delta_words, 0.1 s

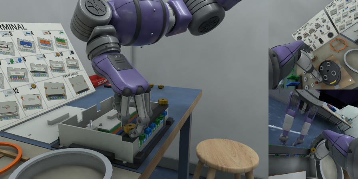R -7 178 407, 0 100 0, 63 0 -77, 15, tips 14 31 124, 24 59 125, 6 62 125, -10 43 56. L -212 -10 151, 0 100 0, 91 0 -42, 96, tips 15 12 123, 21 -106 124, 4 -106 125, -13 -107 122. Base. Camera 245, 0 25 97, 100 1 0

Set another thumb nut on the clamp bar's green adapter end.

R left 1 near 2 cw 21 close 15t502511497i499495498m500493497r500501499 L right 0 B500500500
